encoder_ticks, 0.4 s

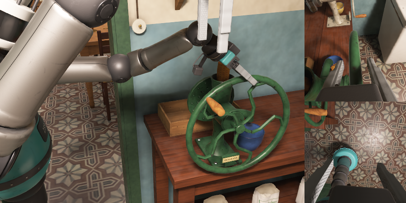R joints 143 6 -136 40 -31 111 -157, 443 -108 583, 0 0 -100, 0 -100 0, 80. L joints 75 15 -44 67 29 -80 31, 679 114 381, 74 1 -68, 0 -100 -2, 43. Torso joints 330. Camera 195 -621 743, 21 86 -46, 97 -25 -3
3672,2113,495,2503,1700,3312,261,80,2899,2220,1548,2806,2380,1140,2396,43,330

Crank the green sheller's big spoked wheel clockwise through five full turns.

3673,2114,495,2504,1700,3312,261,80,2840,2307,1571,3129,2370,968,2495,46,330
